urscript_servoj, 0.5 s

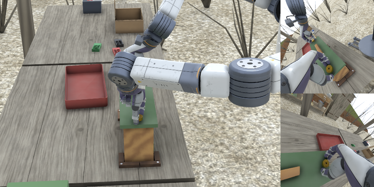R joints 110 24 -122 97 70 -77 116, 609 -144 165, 1 2 -100, 77 -64 -1, 38, tips 15 20 124, 24 73 125, 7 73 125, -10 40 66, -21 39 60. L joints 89 33 -93 63 127 -77 -78, 615 148 167, 0 0 -100, 22 98 0, 37, tips 15 -21 125, 23 -73 125, 6 -73 125, -10 -41 66, -21 -39 59. Torso joints 725. Base. Camera 679 1350 850, -5 -89 -45, -100 7 -1
servoj([1.9277, 0.4244, -2.1273, 1.6949, 1.2301, -1.3506, 2.0235]) # right
rq_move(155) # right
set_thumb([0.015, 0.020, 0.124]) # right
set_index([0.024, 0.073, 0.125]) # right
set_middle([0.007, 0.073, 0.125]) # right
set_ring([-0.010, 0.040, 0.066]) # right
set_little([-0.021, 0.039, 0.060]) # right
servoj([1.5563, 0.5692, -1.6241, 1.1001, 2.2179, -1.3358, -1.3535]) # left
rq_move(157) # left
set_thumb([0.015, -0.021, 0.125]) # left
set_index([0.023, -0.073, 0.125]) # left
set_middle([0.006, -0.073, 0.125]) # left
set_ring([-0.010, -0.041, 0.066]) # left
set_little([-0.021, -0.039, 0.059]) # left
set_torso([0.725])
set_base([0.000, 0.000, 0.0000])

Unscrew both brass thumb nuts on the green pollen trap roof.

servoj([1.8105, 0.1724, -2.0819, 1.2051, 1.6549, -1.7956, 2.6385]) # right
rq_move(154) # right
set_thumb([0.016, 0.020, 0.124]) # right
set_middle([0.007, 0.072, 0.125]) # right
set_ring([-0.010, 0.041, 0.065]) # right
set_little([-0.021, 0.039, 0.059]) # right
servoj([1.5650, 0.1402, -1.7228, 0.4711, 2.1270, -1.9975, -2.4043]) # left
set_thumb([0.015, -0.021, 0.124]) # left
set_middle([0.006, -0.074, 0.125]) # left
set_ring([-0.010, -0.041, 0.065]) # left
set_torso([0.727])
set_base([0.000, 0.000, 0.0004])
